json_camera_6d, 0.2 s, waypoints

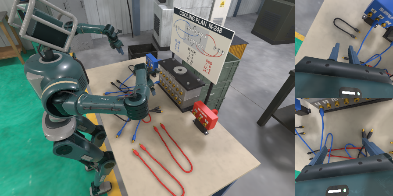R 5 -66 1042, 18 40 90, 59 69 -43, 110. L -208 -361 1290, 26 50 83, 71 49 -51, 28. Base. Camera 808, 1 -75 -67
{"right": {"position": [0.005, -0.066, 1.042], "rotation": [0.787, -0.607, 0.109, 0.589, 0.687, -0.425], "gripper": 0.110}, "left": {"position": [-0.208, -0.361, 1.290], "rotation": [0.657, -0.720, 0.224, 0.707, 0.485, -0.514], "gripper": 0.028}, "base": [0.000, 0.000, 0.000]}

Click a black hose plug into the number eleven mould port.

{"right": {"position": [0.033, -0.038, 1.029], "rotation": [0.736, -0.669, 0.101, 0.597, 0.573, -0.561], "gripper": 0.110}, "left": {"position": [-0.208, -0.361, 1.290], "rotation": [0.658, -0.720, 0.219, 0.703, 0.485, -0.520], "gripper": 0.028}, "base": [0.000, -0.001, 0.000]}
